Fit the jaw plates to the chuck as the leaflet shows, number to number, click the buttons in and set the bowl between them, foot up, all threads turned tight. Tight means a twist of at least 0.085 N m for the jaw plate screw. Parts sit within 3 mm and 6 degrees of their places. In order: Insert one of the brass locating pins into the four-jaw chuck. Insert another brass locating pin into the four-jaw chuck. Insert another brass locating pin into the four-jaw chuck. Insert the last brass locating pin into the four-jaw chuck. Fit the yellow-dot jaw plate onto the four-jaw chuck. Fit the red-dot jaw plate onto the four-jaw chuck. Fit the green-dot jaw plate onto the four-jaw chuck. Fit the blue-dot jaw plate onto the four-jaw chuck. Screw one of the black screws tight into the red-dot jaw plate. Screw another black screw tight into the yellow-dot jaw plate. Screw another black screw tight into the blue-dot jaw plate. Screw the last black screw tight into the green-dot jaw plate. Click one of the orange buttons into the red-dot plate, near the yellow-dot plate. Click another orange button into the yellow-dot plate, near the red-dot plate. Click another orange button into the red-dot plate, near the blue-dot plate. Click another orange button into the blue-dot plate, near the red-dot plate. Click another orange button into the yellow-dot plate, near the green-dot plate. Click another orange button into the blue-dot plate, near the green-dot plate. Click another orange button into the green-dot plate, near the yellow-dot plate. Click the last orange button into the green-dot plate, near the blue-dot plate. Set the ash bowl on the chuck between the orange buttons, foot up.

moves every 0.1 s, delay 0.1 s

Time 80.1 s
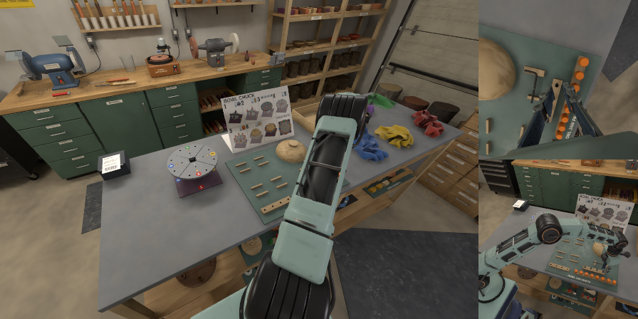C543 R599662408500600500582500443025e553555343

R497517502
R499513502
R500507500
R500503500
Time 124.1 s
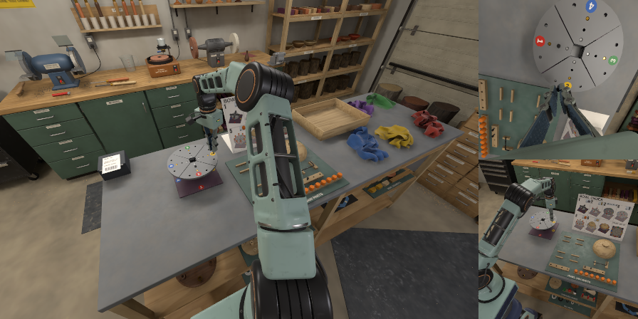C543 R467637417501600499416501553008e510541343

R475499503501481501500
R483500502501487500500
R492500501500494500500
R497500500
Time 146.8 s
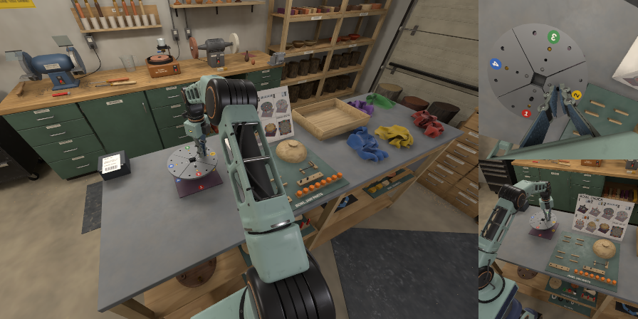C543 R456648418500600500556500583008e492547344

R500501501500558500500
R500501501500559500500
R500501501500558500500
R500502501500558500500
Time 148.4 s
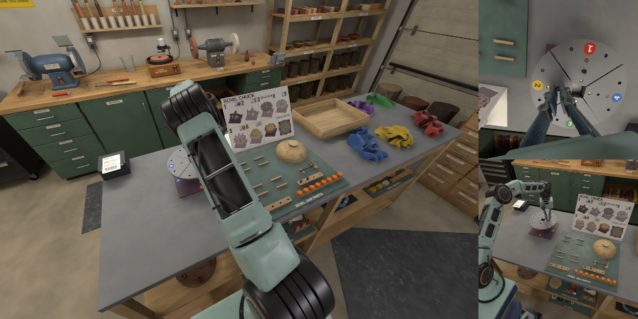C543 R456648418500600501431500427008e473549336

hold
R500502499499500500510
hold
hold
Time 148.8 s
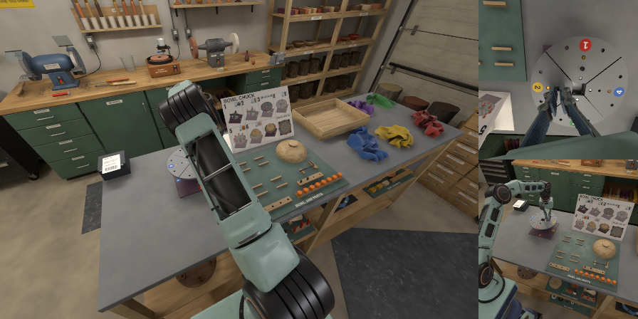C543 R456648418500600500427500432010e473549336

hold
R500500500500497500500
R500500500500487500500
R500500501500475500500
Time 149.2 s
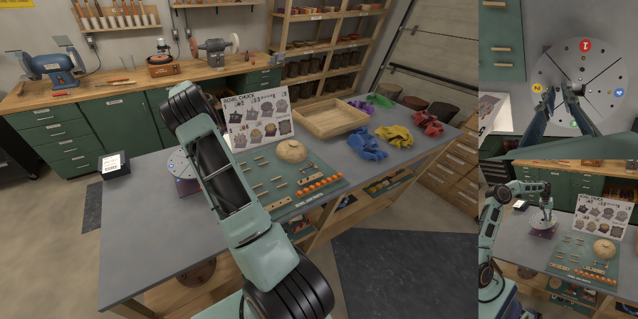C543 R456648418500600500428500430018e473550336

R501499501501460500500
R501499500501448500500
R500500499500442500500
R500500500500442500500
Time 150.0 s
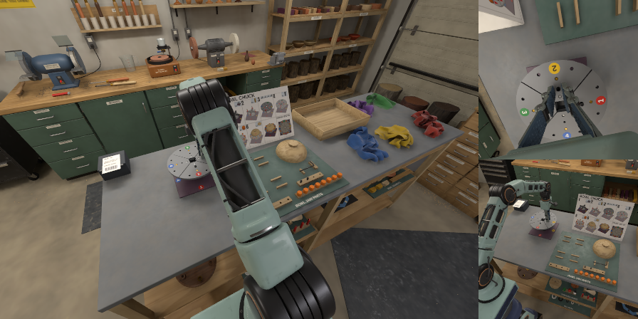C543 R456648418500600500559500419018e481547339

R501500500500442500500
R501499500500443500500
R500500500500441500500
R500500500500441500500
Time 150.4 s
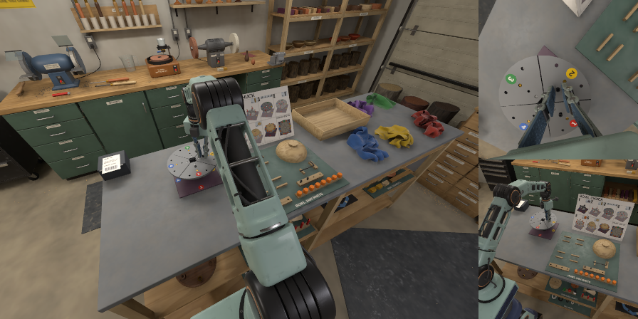C543 R456648418500600500600500493018e487546341

R500500500500442500500
R500500500500442500500
R500500500500442500500
R500500500500442500500
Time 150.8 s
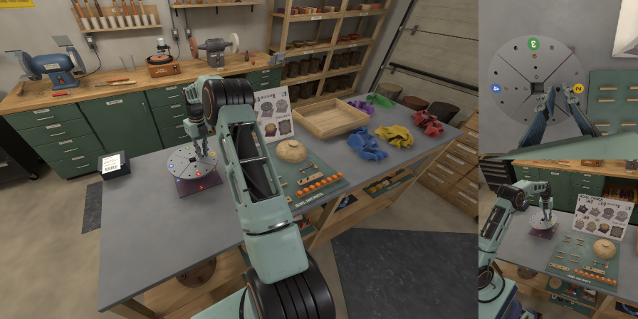C543 R456648418500600500569500572018e492547343

R500500500500441500500
R500500500500442500500
R500500500500443500500
R500500500500441500500
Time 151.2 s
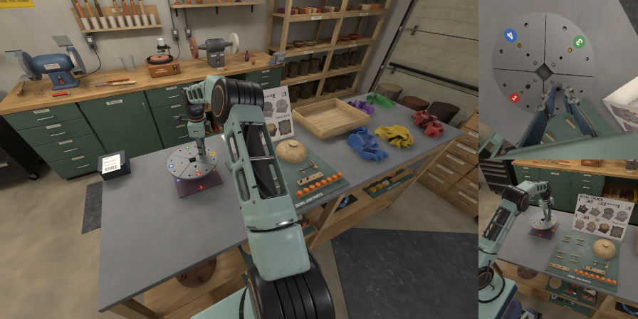C543 R456648418500600500490500599018e497548345

R500500500501442500500
R500500500501444500500
R500500500500454499500
R501500500500467499500
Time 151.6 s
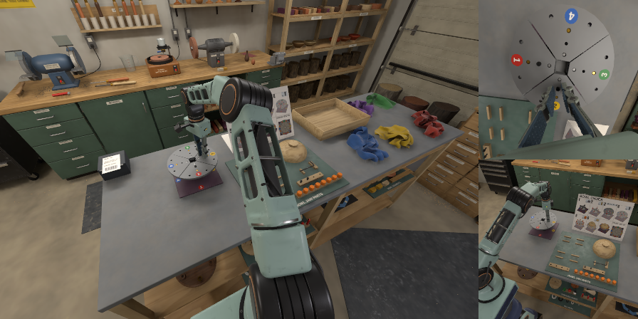C543 R456648418500600500418500557018e501550347

R500501500500483500500
R500501500500494500482
R500501500500499500500
hold
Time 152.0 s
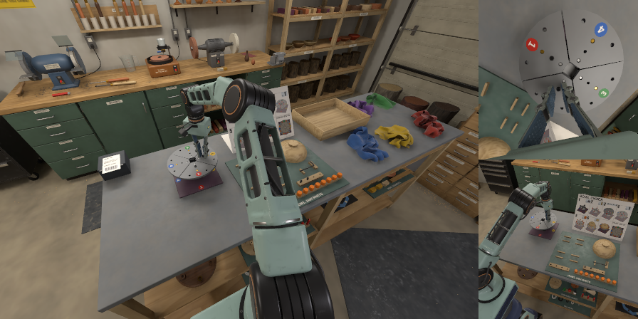C543 R456648418500600500404500528016e502551348

hold
hold
hold
R500500500500502500500
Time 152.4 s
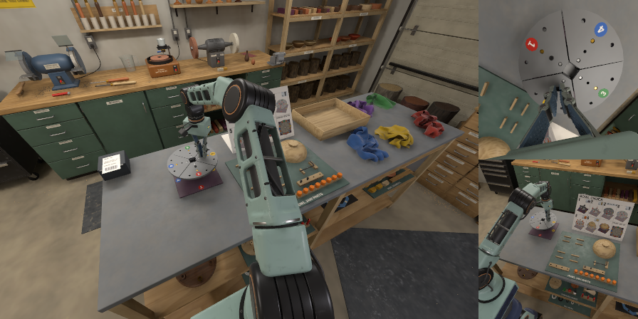C543 R456648418500600500404500528008e502551348

R500500500500512500500
R500500500500525500500
R500500500500540500500
R500500500500552500500
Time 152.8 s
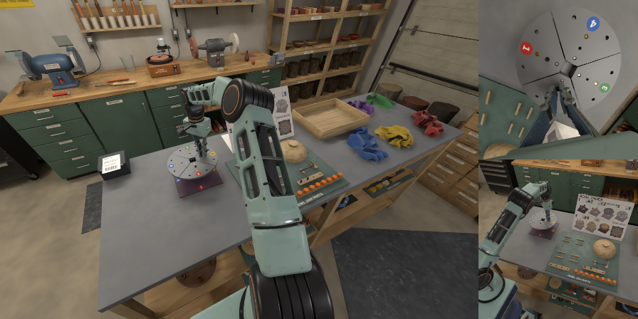C543 R456648418500600500411500546008e502550348

R500500500500557501500
R500501500500557500500
R499501500500558500500
R499501500500559500500
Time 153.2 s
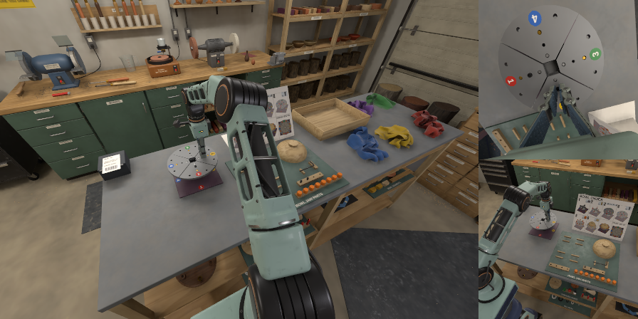C543 R456648418500600500462500592008e497548346

R499501500500558500500
R499501500500558500500e492499497
R499501500500559500500
R499501501500557501500
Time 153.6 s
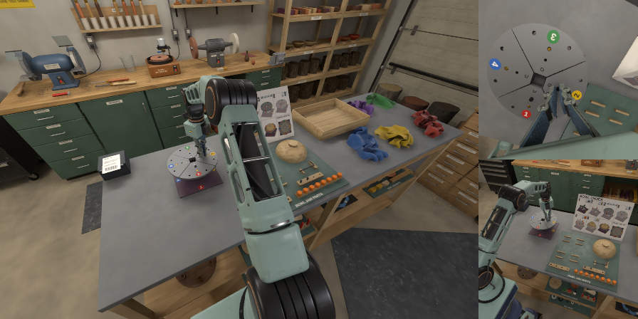C543 R456648418500600500556500583008e493547344

R499501501500558501500
R499501501500558500500
R500501501500559500500
R500501501500558500500
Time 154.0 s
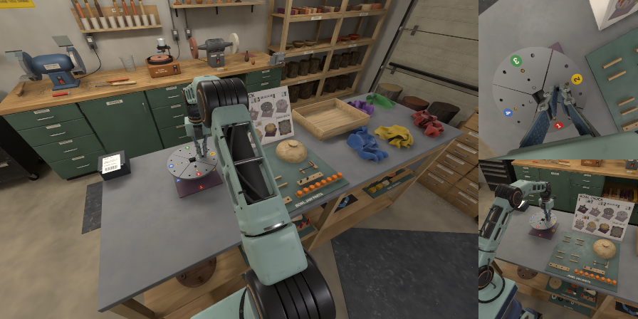C543 R456648418500600500599500510008e488547342

R500502501500557500500
R500502501500558500500
R500502501500558500500
R500502500500559500500
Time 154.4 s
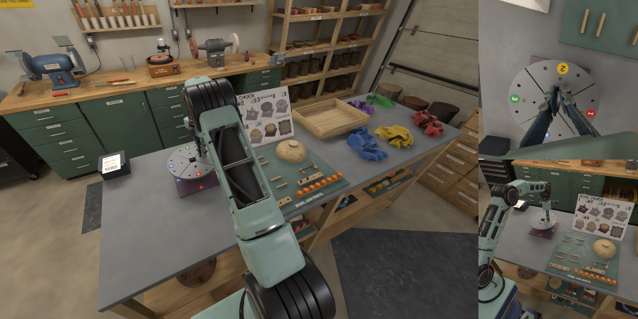C543 R456648418500600500572500431008e483547340

R500502500500558500500
R500502500499558500500
R500502500499559500500
R500502500499556500500
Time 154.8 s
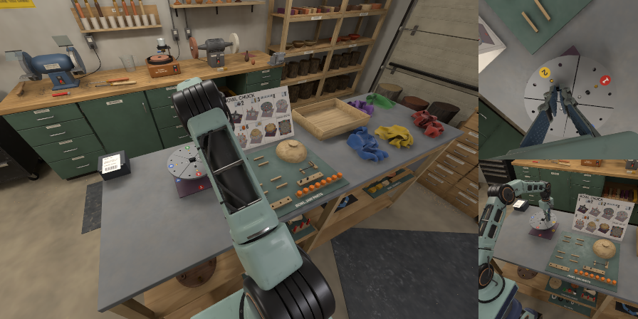C543 R456648418500600500493500400008e478548338

R500502500500546499500
R500502500500534499500
R500502499499518500500
R500502499499506500500
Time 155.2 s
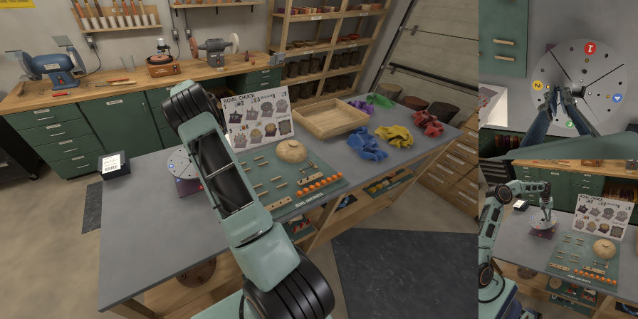C543 R456648419500600501431500427008e474549336

hold
hold
R500502499500499500510
hold
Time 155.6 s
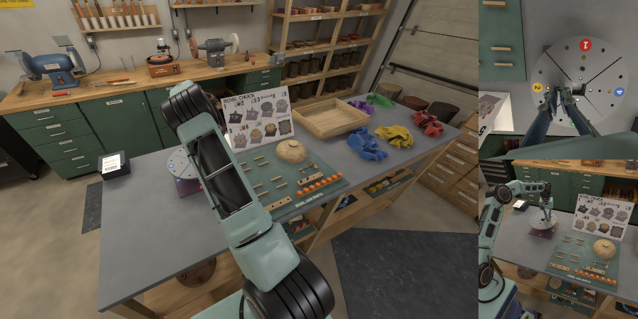C543 R456648418500600500427500431008e473549336

hold
hold
R501502500500498500500
R501501500500488500500
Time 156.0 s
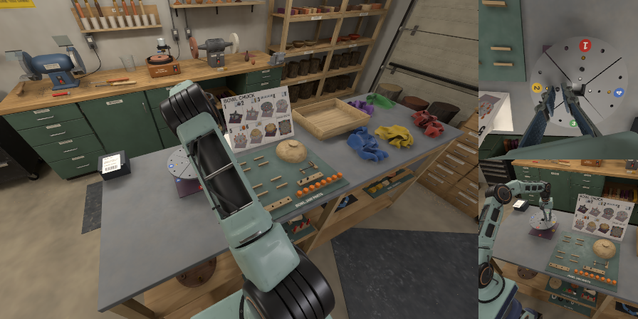C543 R456648418500600500428500431018e473549336

R501501501500475500500
R500501501500459500500
R499500500500447500500
R499500500500443500500
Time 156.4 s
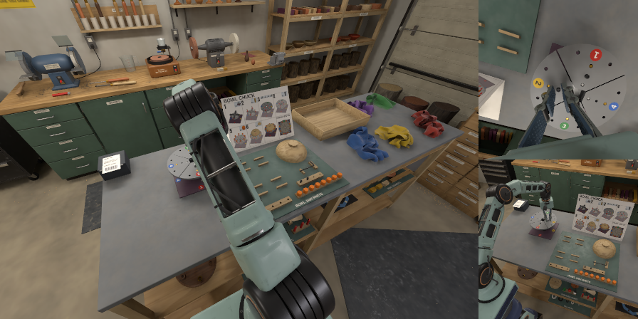C543 R456648418500600500456500410018e475549337

R500500501500443500500
R500500501500442500500
R500500500500441500500
R500500500500441500500
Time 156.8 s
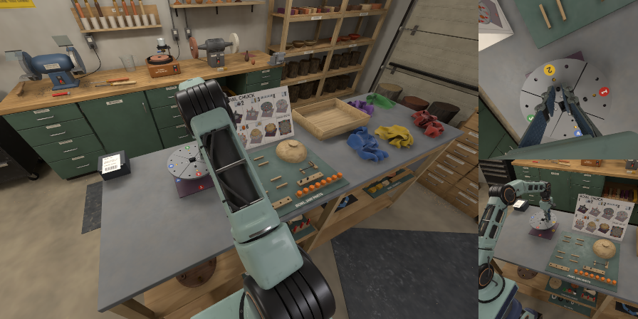C543 R456648418500600500540500408018e480548339

R501500500500442500500
R500500500500441500500
R500500500500442500500
R500500500500442500500
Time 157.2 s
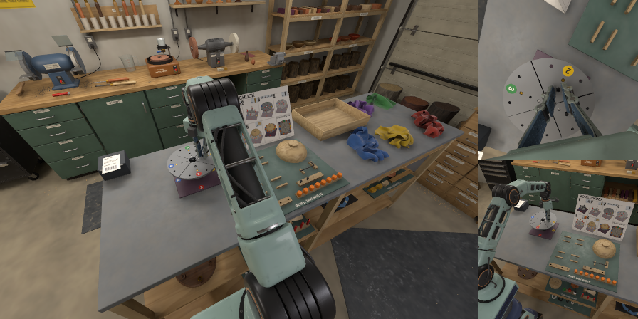C543 R456648418500600500596500472018e485547341

R500500500500443500500
R500500500500442500500
R500500500500441500500
R501500500500443500500
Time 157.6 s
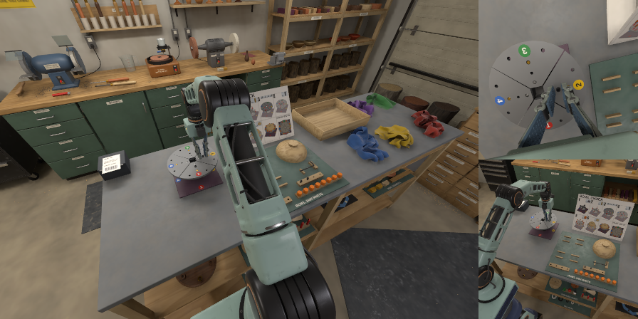C543 R456648418500600500583500556018e490547343

R500500500500442500500
R500500500500442500500
R500500500500442500500
R500500500500443500500
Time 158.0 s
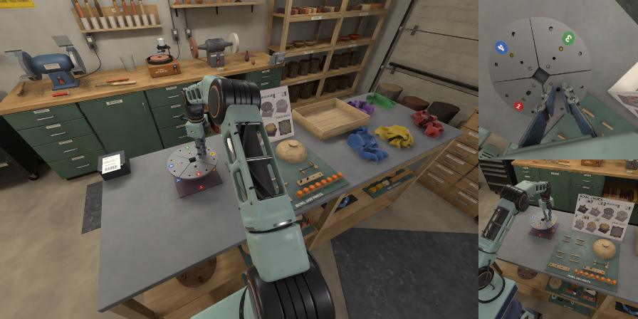C543 R456648418500600500510500599018e495548345

R500500500500442500500
R500500500500441500500
R500500500500444500500
R500500500500455500500
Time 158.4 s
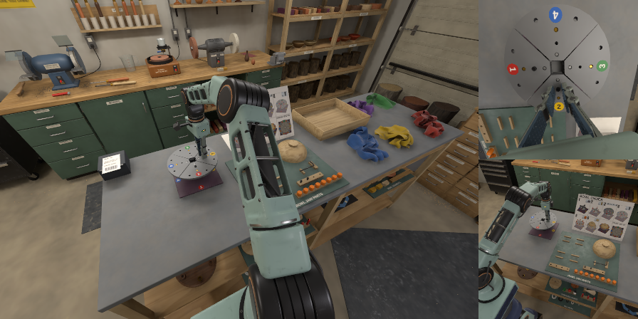C543 R456648418500600500430500572018e500549347

R500500500501468500500e508503504
R500500500501482500500
R500501500500494500482
hold
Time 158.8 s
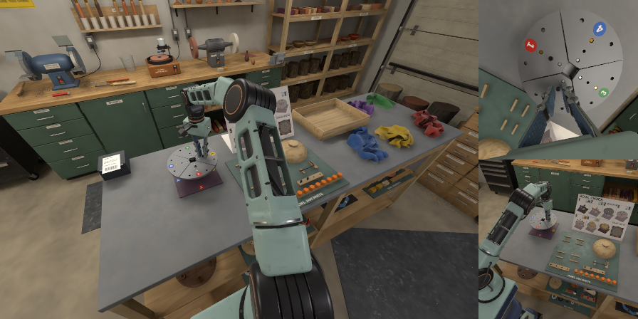C543 R456648418500600500404500529018e503551348

hold
hold
hold
hold
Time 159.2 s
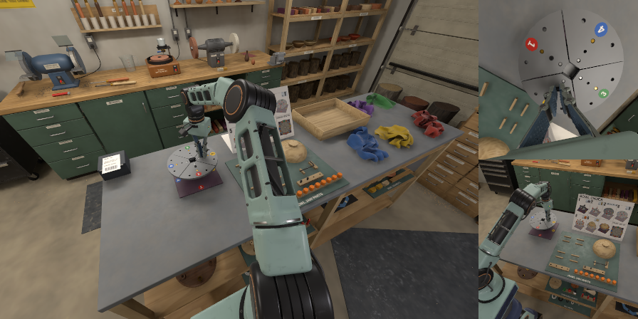C543 R456649418500600500404500528008e503551348

R500500500500502500500
R500500500500512500500
R500500500500524500500
R500500500500538500500
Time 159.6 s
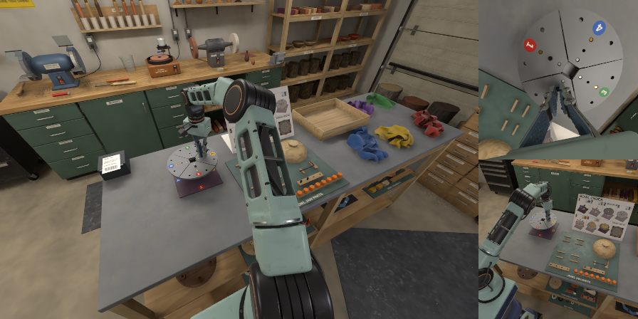C543 R456649418500600500406500535008e503551348

R500500500500549500500
R500500500500553500500
R500500500500555500500
R499500500500556500500
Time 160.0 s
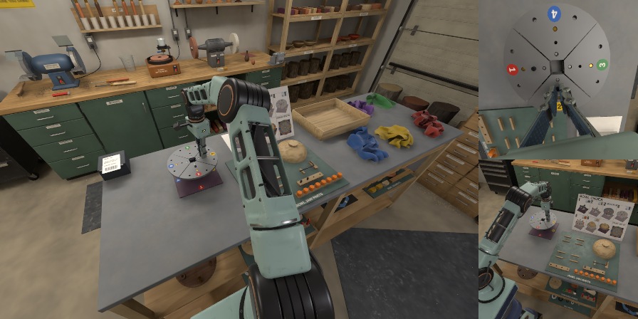C543 R456649418500600500448500586008e499549347

R499500500500555500500
R499500500500556500500
R499500500500555500500
R499500500500555500500
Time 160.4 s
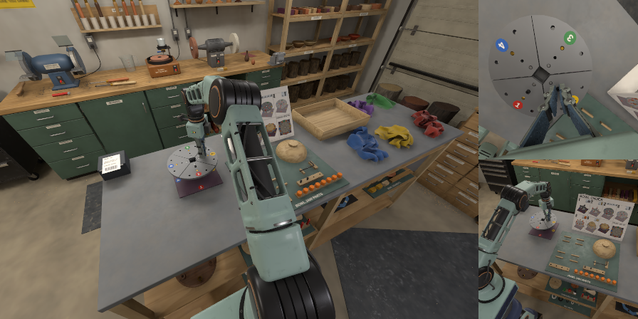C543 R456649418500600500529500596008e494548344

R499500501500556500500
R499500501500556500500
R499500501500556500500
R500500501500555500500
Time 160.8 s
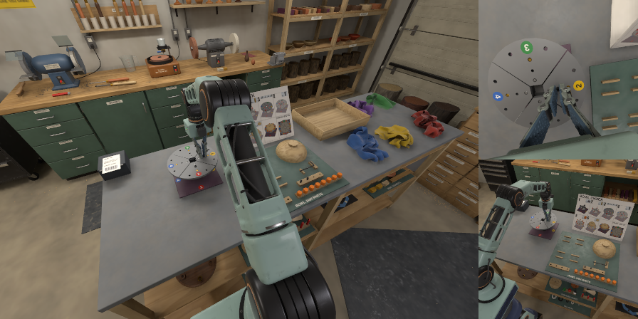C543 R456648418500600500590500543008e489547343

R500500501500554500500
R500501501500556500500
R500501501500556500500
R500501500500555500500
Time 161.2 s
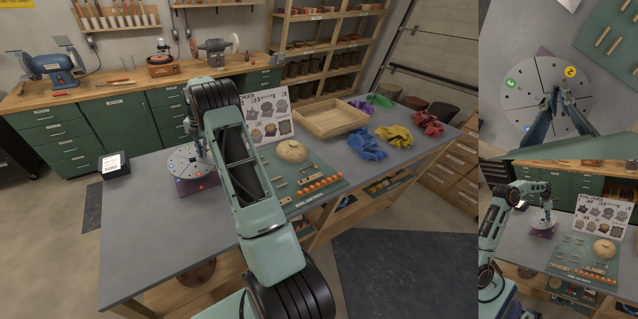C543 R456648418500600499596500473008e484547341

R500501500500555499500
R500501500500556499500
R500502500500557500500
R500502500500556500500
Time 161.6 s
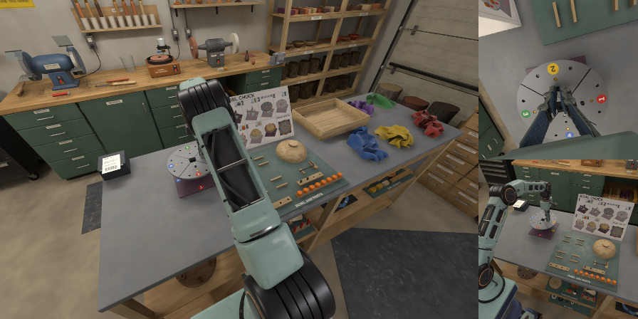C543 R456648418500600500536500407009e479548339

R500502500499553500500
R500502500499543500500
R500502500500532499500
R501502500500518499500
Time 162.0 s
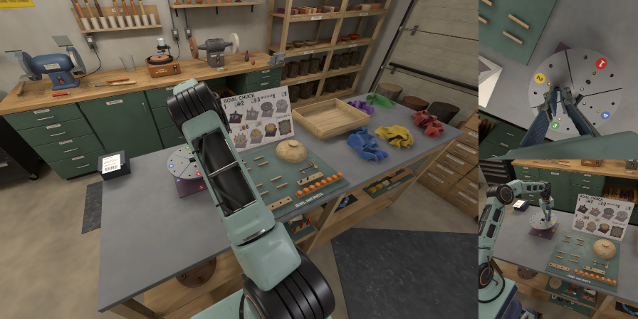C543 R456648418499600500462500408009e475549337

hold
hold
R501502499500500500511
hold
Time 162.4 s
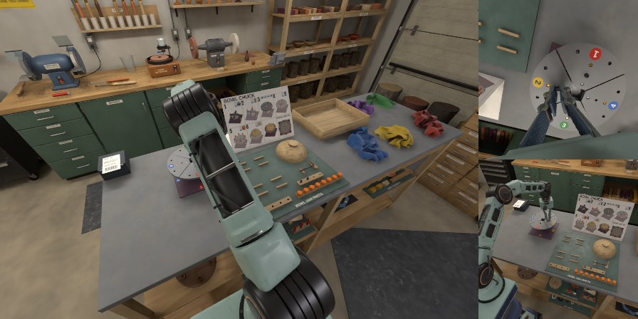C543 R456648419500600500448500415009e474549337

hold
hold
hold
hold
hold
